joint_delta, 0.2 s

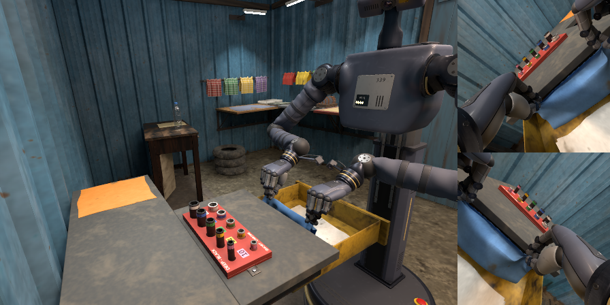R joints 23 39 -64 121 -19 -67 66, 484 -105 809, 42 0 -91, 89 18 41, 0, tips 17 34 123, 23 48 124, 7 44 124, -10 43 56, -22 41 51. L joints 30 37 -72 120 -18 -70 70, 484 80 808, 41 -1 -91, -89 19 -40, 0, tips 16 -40 123, 23 -50 126, 5 -38 120, -10 -43 56, -22 -42 51. Torso joints 682. Base. Camera 973 496 1207, -47 -84 -29, -86 50 -5

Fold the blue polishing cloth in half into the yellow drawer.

R485504497510483497506500t500517494i498494497m498493496r500500500l500500500 L485502496509483495505500t501484494i496513495m500501499r500500500l501501501 B500500500
